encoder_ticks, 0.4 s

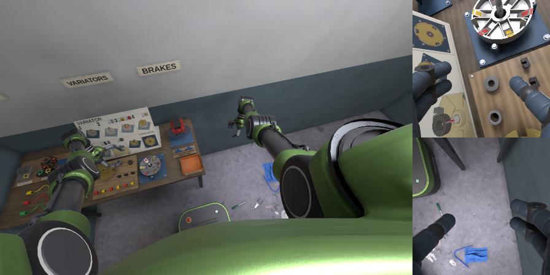R joints 19 44 23 5 -108 -19, 582 -339 75, 5 28 -96, 99 -11 2, 64, tips 0 -39 145, 12 41 147, -12 41 147. L joints 29 45 27 -2 -110 -69, 559 396 135, 2 -64 -77, -88 34 -32, 68, tips 0 42 146, 12 -43 147, -12 -43 147. Torso joints 813. Base. Camera 100 -17 951, 48 -13 -87, -26 -97 0
2261,2549,2308,2103,820,1836,64,0,-39,145,12,41,147,-12,41,147,2377,2564,2359,2029,793,1267,68,0,42,146,12,-43,147,-12,-43,147,813,0,0,2048

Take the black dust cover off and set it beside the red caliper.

2276,2506,2351,2284,809,1834,66,0,-42,145,12,41,146,-12,41,146,2479,2530,2358,2298,799,1073,62,0,42,145,12,-41,146,-12,-41,146,813,0,0,2048
